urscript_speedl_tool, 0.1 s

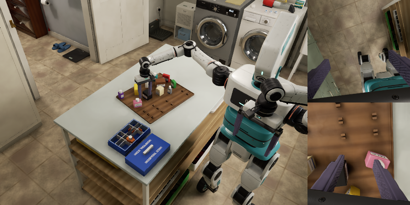R -46 1159 1397, 0 100 -1, -88 -1 -47, 63. L 387 776 655, 0 100 0, -67 0 74, 128. Base. Camera 1259, 1 66 75, 100 -1 0

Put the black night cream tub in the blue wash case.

speedl(in_tool([-0.146, -0.150, 0.008, -0.03, 0.03, -0.63]), a=5) # right
rq_move(129) # right
speedl(in_tool([0.000, 0.000, 0.000, 0.00, 0.00, 0.00]), a=5) # left
rq_move(0) # left
set_base([0.000, 0.000, 0.00])
